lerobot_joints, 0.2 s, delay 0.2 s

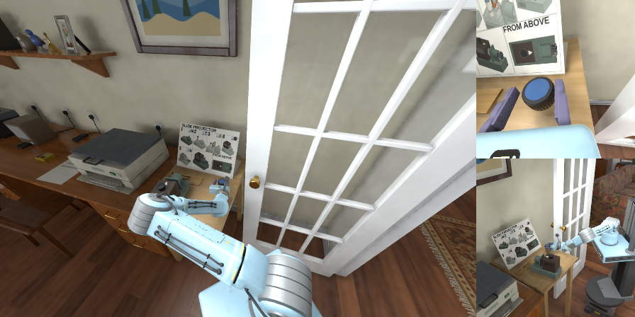R joints 135 -77 133 123 57 -60 -123, 602 -58 71, 82 -55 -17, -55 -83 1, 61. Torso joints 534. Head -25 39. Camera 17 148 753, 70 -33 -63, -43 -90 0
{"j1.pos": 134.5, "j2.pos": -77.0, "j3.pos": 133.3, "j4.pos": 123.5, "j5.pos": 57.1, "j6.pos": -59.6, "j7.pos": -123.1, "grip.pos": 85, "t1.pos": 534.4, "pan.pos": -25.4, "tilt.pos": 39.3}

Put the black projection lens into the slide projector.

{"j1.pos": 135.0, "j2.pos": -78.3, "j3.pos": 133.3, "j4.pos": 121.5, "j5.pos": 57.2, "j6.pos": -58.6, "j7.pos": -123.5, "grip.pos": 85, "t1.pos": 534.3, "pan.pos": -25.5, "tilt.pos": 39.3}
